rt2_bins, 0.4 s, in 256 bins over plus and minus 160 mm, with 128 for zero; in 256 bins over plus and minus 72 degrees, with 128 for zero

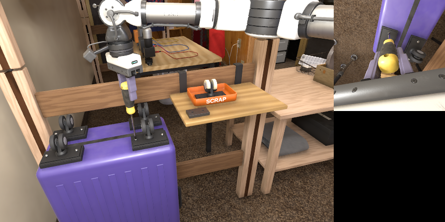R 879 -142 845, 0 -1 -100, 87 -49 0, 32. Base. Camera 568 364 1101, 32 -82 -48, -94 -32 -7

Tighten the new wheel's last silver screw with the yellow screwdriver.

0 126 129 128 128 128 93 200 128 128 128
